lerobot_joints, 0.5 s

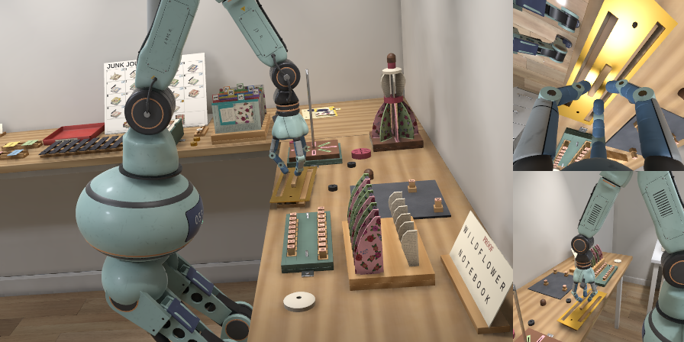R joints -10 10 134 -4 26 14, 309 58 65, 0 0 -100, 100 -1 0, 28, tips 0 -22 147, 18 11 147, -19 11 147. Torso joints 228. Base. Camera 525 -1549 604, -18 93 -31, 98 16 -11
{"j1.pos": -10.0, "j2.pos": 10.4, "j3.pos": 133.9, "j4.pos": -3.8, "j5.pos": 26.3, "j6.pos": 13.6, "grip.pos": 19, "thumb_x.pos": 0.0, "thumb_y.pos": -22.2, "thumb_z.pos": 146.9, "index_x.pos": 18.5, "index_y.pos": 10.6, "index_z.pos": 146.7, "middle_x.pos": -18.8, "middle_y.pos": 11.2, "middle_z.pos": 146.9, "t1.pos": 228.2, "forward.pos": 0.0, "left.pos": 0.0, "turn_left.pos": 0.0}

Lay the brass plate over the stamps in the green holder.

{"j1.pos": -10.1, "j2.pos": 13.4, "j3.pos": 133.9, "j4.pos": -4.2, "j5.pos": 23.3, "j6.pos": 14.7, "grip.pos": 19, "thumb_x.pos": 0.0, "thumb_y.pos": -22.3, "thumb_z.pos": 146.9, "index_x.pos": 18.6, "index_y.pos": 10.6, "index_z.pos": 146.7, "middle_x.pos": -18.9, "middle_y.pos": 11.4, "middle_z.pos": 146.8, "t1.pos": 228.2, "forward.pos": 0.1, "left.pos": -0.1, "turn_left.pos": 0.0}
